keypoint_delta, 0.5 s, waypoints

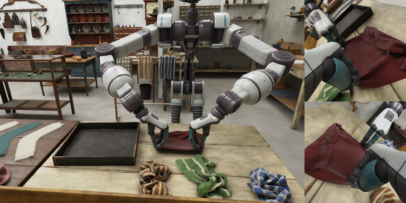R 19 552 855, -1 100 -8, 100 1 -7, 0, tips 19 49 154, 29 63 155, 6 63 155. L 218 555 851, -1 100 -8, 100 1 -8, 0, tips 20 -51 153, 29 -63 155, 5 -63 155. Base. Camera 1402, -1 36 93, 100 2 0

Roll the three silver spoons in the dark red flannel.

R500501500499500501499500501t504522493i500486495m500493497 L502498500504500499495500500t503485495i500511496m501507497 B500500500
